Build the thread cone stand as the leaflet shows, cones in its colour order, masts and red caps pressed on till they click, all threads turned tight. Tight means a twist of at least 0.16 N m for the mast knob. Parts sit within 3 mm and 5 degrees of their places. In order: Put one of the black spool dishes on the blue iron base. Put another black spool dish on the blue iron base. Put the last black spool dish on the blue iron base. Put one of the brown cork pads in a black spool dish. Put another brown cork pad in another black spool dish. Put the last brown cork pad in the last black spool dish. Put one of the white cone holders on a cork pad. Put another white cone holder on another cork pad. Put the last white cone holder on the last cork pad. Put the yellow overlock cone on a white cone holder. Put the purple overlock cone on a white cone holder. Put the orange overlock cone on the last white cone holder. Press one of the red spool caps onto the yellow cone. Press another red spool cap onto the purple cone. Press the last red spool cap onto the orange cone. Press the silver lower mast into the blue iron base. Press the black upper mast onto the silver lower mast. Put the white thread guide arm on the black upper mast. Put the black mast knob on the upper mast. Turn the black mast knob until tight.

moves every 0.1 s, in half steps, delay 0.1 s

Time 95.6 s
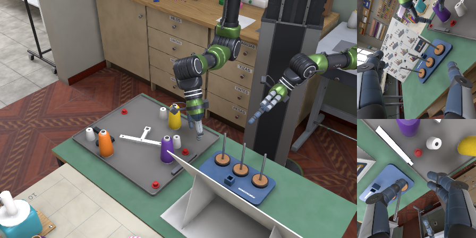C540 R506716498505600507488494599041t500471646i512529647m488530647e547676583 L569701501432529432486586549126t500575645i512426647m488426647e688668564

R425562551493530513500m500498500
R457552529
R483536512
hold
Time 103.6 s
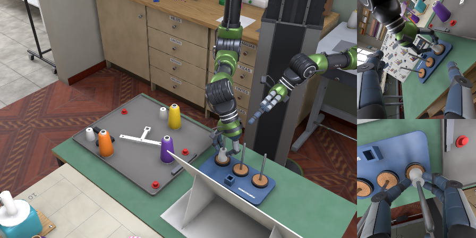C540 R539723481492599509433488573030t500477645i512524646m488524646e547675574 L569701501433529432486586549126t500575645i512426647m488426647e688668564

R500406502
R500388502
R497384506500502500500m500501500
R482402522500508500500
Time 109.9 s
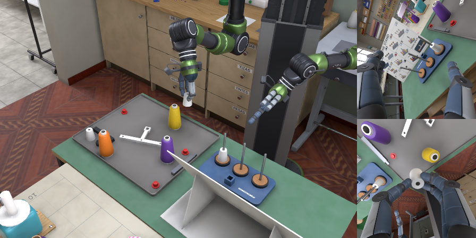C540 R513693513498600504457495590017t500483644i512516646m488517647e551676589 L569701501433529432486586549126t500575645i512426647m488426647e688668564

R619486376498442498500
R619486376498442496500
R619484376498442496500
R619484376500442498500
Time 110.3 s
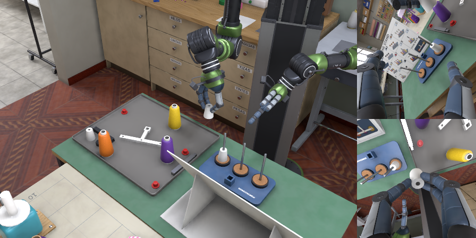C540 R532691492497600503430495572017t500483644i512516646m488517647e545675575 L569701501433529432486586549126t500575645i512426647m488426647e688668564

R617486378500444498500
R609498391498450498500
R592510409498458498500
R562522439498472498500
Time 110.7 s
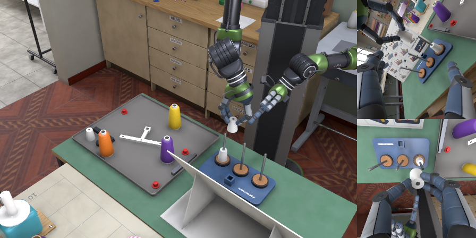C540 R548690475496600503414495551017t500483644i512516646m488517647e546671558 L569701501433529432486586549126t500575645i512426647m488426647e688668564

R534526466498484498500
R513522489
hold
hold
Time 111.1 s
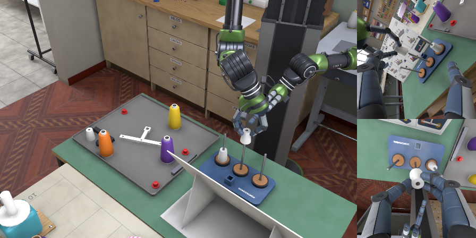C540 R554694469496600502410496542017t500483644i512516646m488517647e547671555 L569701501433528432486586549126t500575645i512426647m488426647e688668564

hold
hold
R500502500502500502500
R500504500504500504500
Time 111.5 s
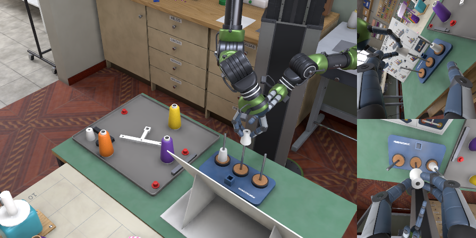C540 R554694469496600502410496542017t500483644i512516646m488517647e546671555 L569701501433529432486586549126t500575645i512426647m488426647e688668564

R500514500505500506500
R500524502505500506500
R500542502
R500556504
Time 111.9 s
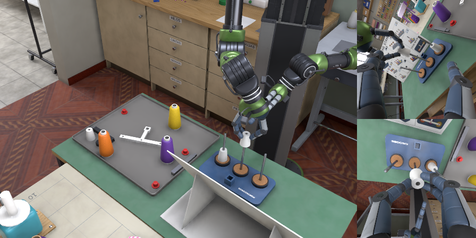C540 R554698469494600505410492542017t500483644i512516646m488517647e547670555 L569701501433529432486586549126t500575645i512426647m488426647e688668564

R500572502
R500582502
R500588502
R500590502
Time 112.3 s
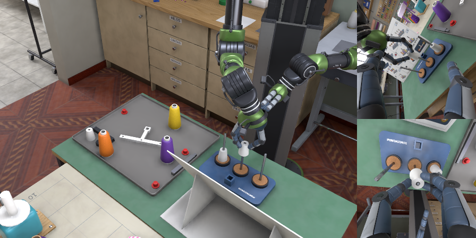C540 R554713469494600505410492542017t500483644i512516646m488517647e547671558 L569701501433529432486586549126t500575645i512426647m488426647e688668564

R500586502
R500578502
R500560502
R500540502
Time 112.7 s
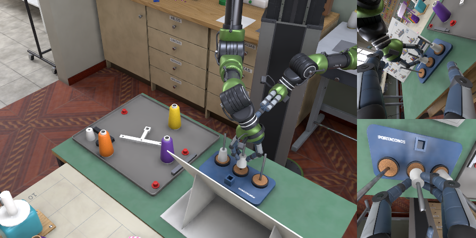C540 R554725469494600505410492542017t500483644i512516646m488517647e547672560 L569701501433529432486586549126t500575645i512426647m488426647e688668564

R500522502
hold
hold
hold
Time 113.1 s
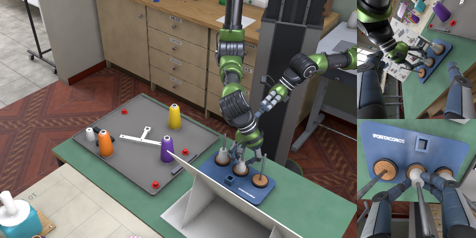C540 R554727469494600505410492542017t500483644i512516646m488517647e547672560 L569701501433529432486586549126t500575645i512426647m488426647e688668564

hold
R498498502500498500500t500506498i500495498m500493498
R498496502500496500500t500501500i500499500m500499500
Rt500499500i500502500m500502500
R500492502t500498500i500503500m500503500
R500480502t500497500i500504500m500504500
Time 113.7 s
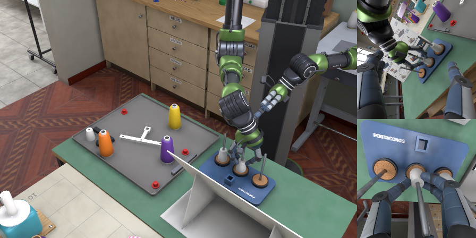C540 R554727469493600505409492541020t500481645i512518646m488519647e547672560 L569701501433529432486586549126t500575645i512426647m488426647e688668564

R500462502t500491500i500509500m500509500
R500432502i500509500
R500406502
R500388502
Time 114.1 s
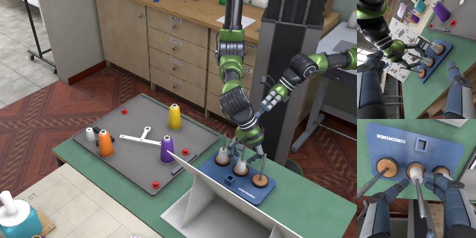C540 R554720469493600505409492541036t500473645i512526646m488527647e547672559 L569701501433529432486586549126t500575645i512426647m488426647e688668564

R494384503
R471402509500508500500t500499500
R440426519500520500500
R399462533500536500500
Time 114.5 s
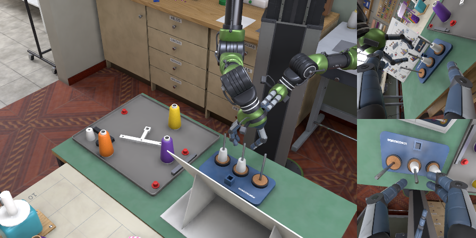C540 R551702469493600504410492542039t500472645i512528646m488528647e546671557 L569701501433528432486586549126t500575645i512426647m488426647e688668564

R368488543500548500500
R347506551500558500500t500500501
R337512552498562502500
R335514553498566502500
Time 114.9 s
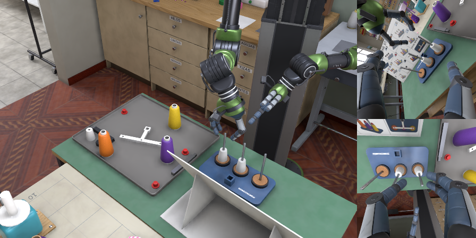C540 R527700477496600505427493568040t500471645i512528646m488528647e542673564 L569701501432529432486586549126t500575645i512426647m488426647e688668564

R335514553498568502500
R337514552498568502500
R337514552498570502500
R337516552500570502500
